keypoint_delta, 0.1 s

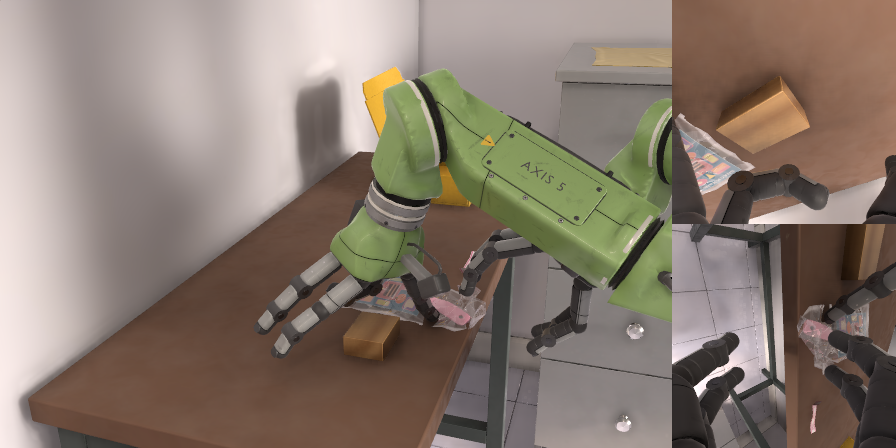R 179 378 725, -57 79 23, -73 -62 29, 80, tips 19 -48 147, 18 48 147, -18 48 147, -18 -48 147. L 3 377 687, -30 93 20, -80 -13 -59, 126, tips 18 101 127, 18 -101 131, -18 22 98, -18 100 130. Base. Camera 1175, -1 35 94, 100 3 0

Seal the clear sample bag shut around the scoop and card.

R489500502497496500504502498t500500500i500499500m500500500r500501500 L501502501498500499498502499t500501499i500498497m500500500r500502498 B500500500
